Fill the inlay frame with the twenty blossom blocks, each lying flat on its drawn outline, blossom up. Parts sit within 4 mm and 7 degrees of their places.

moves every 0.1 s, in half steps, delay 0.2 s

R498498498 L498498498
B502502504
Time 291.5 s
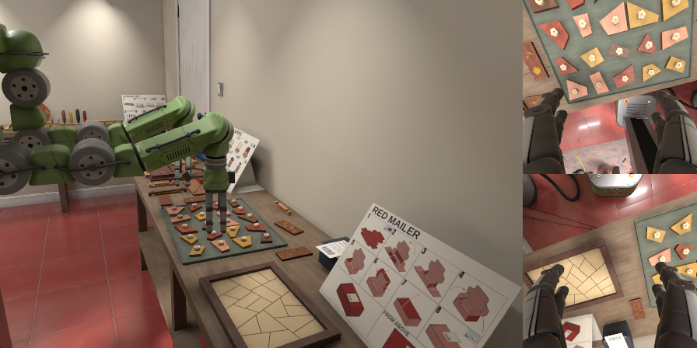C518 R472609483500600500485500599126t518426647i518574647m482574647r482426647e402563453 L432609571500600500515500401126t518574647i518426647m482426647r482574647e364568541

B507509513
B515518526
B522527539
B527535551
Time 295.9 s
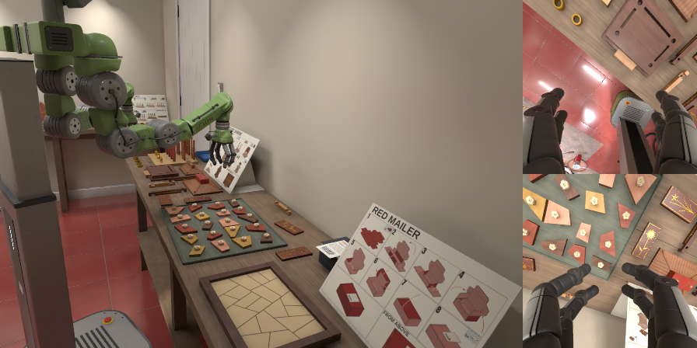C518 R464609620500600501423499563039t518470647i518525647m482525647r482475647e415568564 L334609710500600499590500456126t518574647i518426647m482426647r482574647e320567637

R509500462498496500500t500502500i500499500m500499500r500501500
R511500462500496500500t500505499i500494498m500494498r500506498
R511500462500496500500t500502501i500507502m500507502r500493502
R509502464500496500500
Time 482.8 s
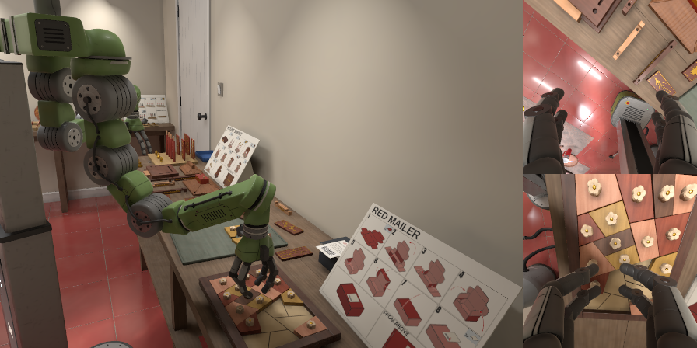C518 R501638451501600499585500553030t519477646i518523646m482522646r482477646e430602470 L357608660500600500590500456126t518574647i518426647m482426647r482574647e343568588

R493500630502490500500
R495500630502490502500
R495500632502490500500
R495500632502490500500
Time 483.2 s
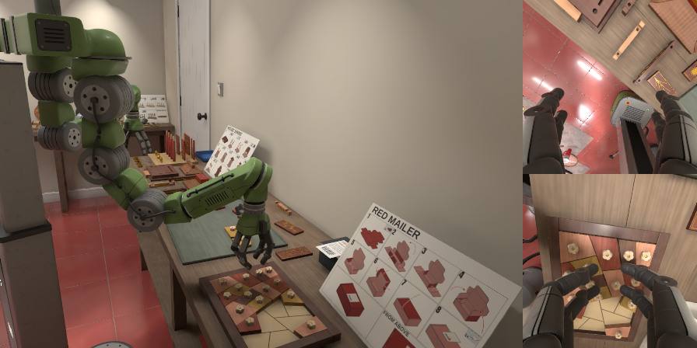C518 R499637483500600499580501560030t519477646i518523646m482523646r482477646e428602478 L357608660500600500590500456126t518574647i518426647m482426647r482574647e343568588

R493500632504490500500
R493500630504490500500
R495498630502490500500
R495498630502492500500
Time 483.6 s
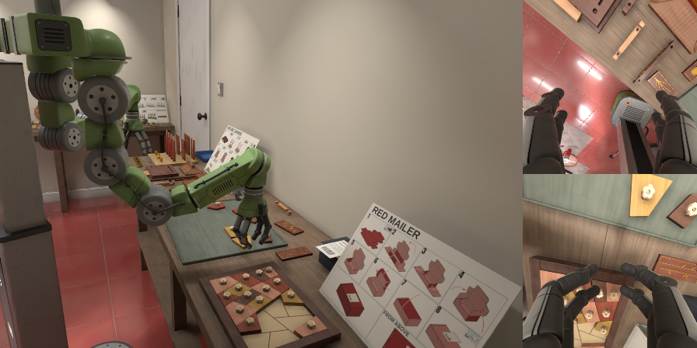C518 R498637512500600499576500565030t519477646i518523646m482523646r482477646e431602486 L357609660500600500590500456126t518574647i518426647m482426647r482574647e343568588

R495498632502492500500
R493498632502490500500
R493496630504490500500
R495496632504490500500
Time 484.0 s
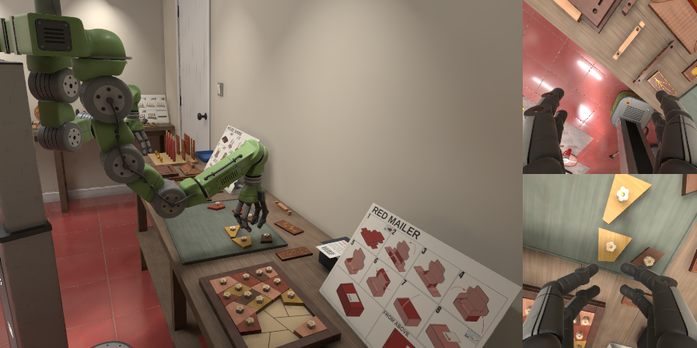C518 R497637540500600499571501570030t519477646i518523646m482523646r482477646e438600499 L357609660500600500590500456126t518574647i518426647m482426647r482574647e343568588

R495496632502490498500
R495496630502490498500
R494498622504492498500
R494496608504492498500
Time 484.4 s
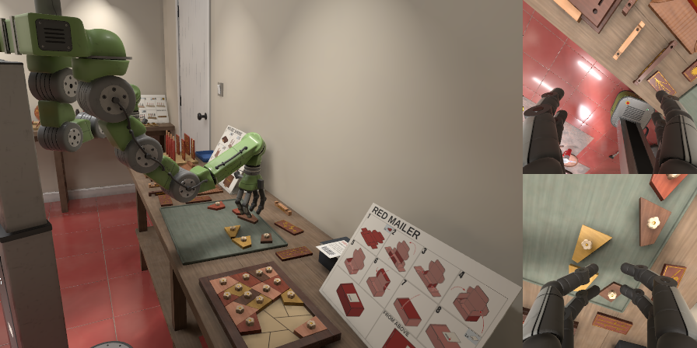C518 R496637565499600498566502575030t519477646i518523646m482523646r482477646e443591516 L357609660500600500590500456126t518574647i518426647m482426647r482574647e343568588

R495496582504494498500
R498496554504496500500
R499498528
hold
